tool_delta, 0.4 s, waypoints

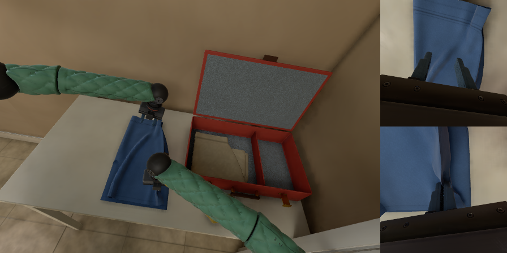R -53 767 285, -6 100 1, 100 6 1, 3. L -133 683 582, -27 96 4, 96 27 -11, 46. Base. Camera 799, 9 76 64, 99 -12 0

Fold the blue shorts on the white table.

R500501499508501501497 L428476505489500500500
